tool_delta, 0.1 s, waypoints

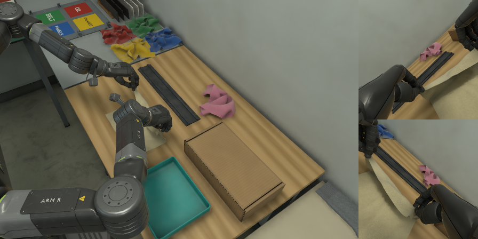R -80 767 633, 0 99 13, 70 -9 71, 0, tips 13 48 121, 22 55 125, 3 55 125, -13 50 122, -28 52 109. L -185 742 809, 29 95 9, -91 30 -30, 0, tips 12 -51 121, 21 -46 124, 5 -55 129, -13 -47 122, -27 -49 109. Base. Camera 841, 0 76 65, 100 0 0

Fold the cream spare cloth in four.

R506475510504499500500t506522488i498484493m501493496r500501500l500501500 L506536501500500500500t507477487i498516492m500515492l500500500 B500500500
